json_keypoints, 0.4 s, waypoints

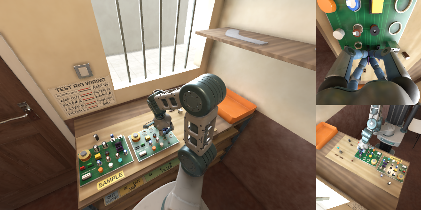R 440 -145 71, 4 -25 -97, 70 -68 20, 12, tips 0 -15 156, 15 0 157, 0 16 156, -14 0 156. Base. Camera 15 124 713, 67 -35 -65, -46 -89 0
{"arm": {"points": [435.5, -115.5, 187.5, 428.8, -134.3, 68.1, 451.1, -156.0, 74.5], "thumb": [0.0, -14.6, 155.8], "index": [15.2, 0.0, 156.7], "middle": [0.0, 16.1, 156.3], "ring": [-14.4, 0.0, 156.2]}, "base": [0.0, 0.0, 0.000]}

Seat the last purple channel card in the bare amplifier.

{"arm": {"points": [435.6, -115.8, 177.5, 432.8, -138.6, 59.3, 446.9, -152.3, 63.3], "thumb": [0.0, -7.4, 152.5], "index": [1.1, 0.0, 149.5], "middle": [0.0, 3.0, 149.2], "ring": [-1.2, 0.0, 149.1]}}
